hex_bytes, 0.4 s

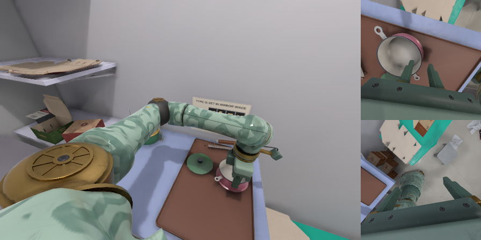R 408 238 -100, 0 100 0, 59 0 -81, 110. L 190 428 285, 0 100 0, -34 0 -94, 36. Base. Head 54 33. Camera 506, 0 54 84, 100 0 0

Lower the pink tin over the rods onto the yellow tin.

8008008008008008000007FE8059A3800800800AD1800800800800800
